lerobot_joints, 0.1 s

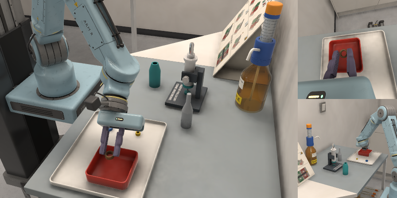R joints 42 28 11 117 -109 50 -61, 443 -391 68, 7 -78 -62, -100 -9 0, 20. Torso joints 377. Camera 664 -800 544, -22 78 -59, 96 28 0
{"j1.pos": 42.0, "j2.pos": 28.0, "j3.pos": 11.4, "j4.pos": 117.2, "j5.pos": -108.6, "j6.pos": 50.0, "j7.pos": -60.9, "grip.pos": 28, "t1.pos": 376.7}

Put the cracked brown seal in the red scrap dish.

{"j1.pos": 41.9, "j2.pos": 28.0, "j3.pos": 11.4, "j4.pos": 117.4, "j5.pos": -108.8, "j6.pos": 50.0, "j7.pos": -60.7, "grip.pos": 0, "t1.pos": 376.7}
